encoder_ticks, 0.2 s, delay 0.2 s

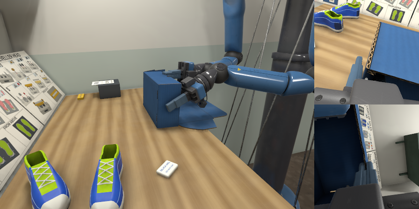R joints -34 -23 114 -95 -19 3, 472 -40 167, 97 25 6, -6 0 100, 3. L joints -30 -14 113 -50 -50 55, 516 113 97, 91 15 -38, 16 -99 0, 19. Torso joints 726. Base. Camera 698 667 322, -23 -91 -35, -96 26 -3
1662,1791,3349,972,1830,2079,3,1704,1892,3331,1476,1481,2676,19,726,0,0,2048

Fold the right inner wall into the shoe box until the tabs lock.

1653,1792,3349,977,1818,2072,0,1692,1905,3320,1453,1450,2699,59,726,0,0,2048
